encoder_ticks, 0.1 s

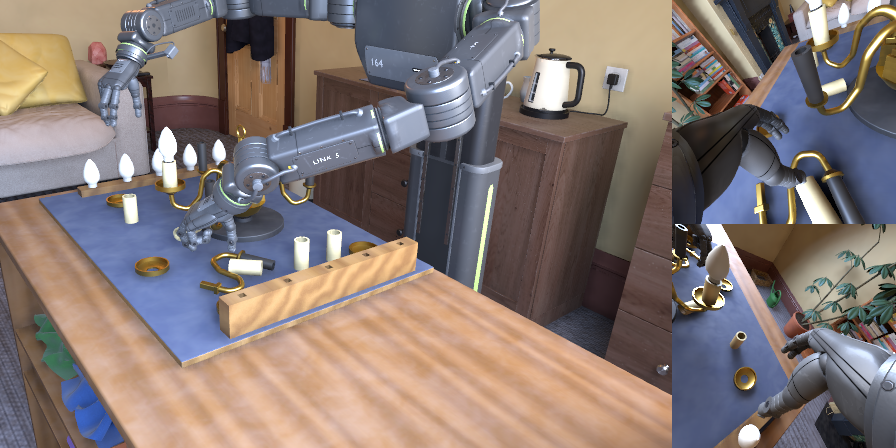R joints 89 76 -99 92 96 -43 -11, 543 -397 198, 0 1 -100, 91 41 0, 73, tips 12 -3 105, 20 82 106, 5 82 105, -8 34 56, -18 32 50. L joints 71 19 -96 59 107 -38 -20, 590 4 63, -20 -15 -97, -63 78 1, 54, tips 13 -6 105, 20 -72 106, 5 -72 105, -8 -34 56, -18 -33 50. Torso joints 755. Base. Camera 1094 820 521, -64 -65 -40, -73 69 4
3062,2910,918,3097,3145,1557,1921,73,12,-3,105,20,82,106,5,82,105,-8,34,56,-18,32,50,2856,2259,957,2720,3269,1613,1822,54,13,-6,105,20,-72,106,5,-72,105,-8,-34,56,-18,-33,50,755,0,0,2048

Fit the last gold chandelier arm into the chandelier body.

3062,2910,918,3096,3145,1557,1921,73,13,-4,104,20,82,106,5,83,105,-8,34,56,-17,32,50,2930,2303,837,2853,3110,1715,2169,81,13,10,104,20,-88,105,5,-88,105,-8,-34,56,-18,-33,49,755,0,0,2048
